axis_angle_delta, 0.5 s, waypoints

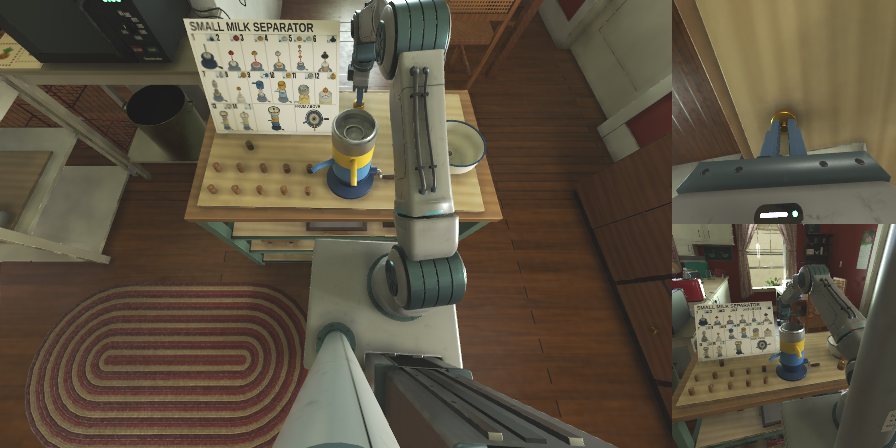R 698 108 51, 0 -1 -100, -100 8 0, 11. Base. Head 3 69. Camera -20 153 678, 36 2 -93, 5 -100 0

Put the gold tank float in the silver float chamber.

position: -10.4 -1.2 15.9; rotation: 0.00 -0.01 -1.00 29.4; gripper: 0.8
